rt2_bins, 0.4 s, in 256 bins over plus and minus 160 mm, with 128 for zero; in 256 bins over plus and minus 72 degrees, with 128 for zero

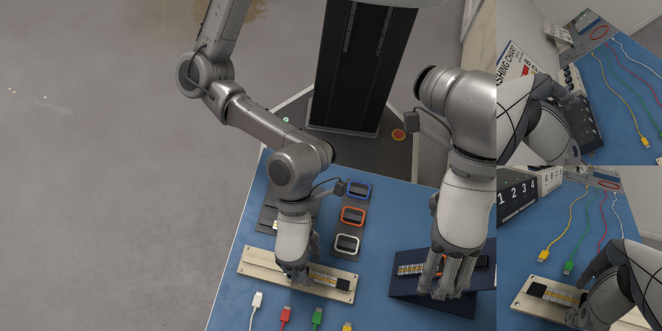R 637 -67 46, 6 37 -93, 98 -20 -2, 18, tips 15 27 134, 16 76 136, 7 46 80, -11 43 71. L 691 80 371, 0 0 -100, -100 0 0, 104, tips 9 10 133, 25 -112 135, 6 -113 135, -11 -113 131. Camera 1021 -121 1155, -47 -9 -88, -17 99 -1

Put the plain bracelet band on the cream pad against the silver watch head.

0 77 92 139 130 127 129 209 128 128 128 128 128 128 128 128 128 128 128 128 128 128 128 128 128 128 0 128 128 128 128 128 128 128 128 128 128 128 128
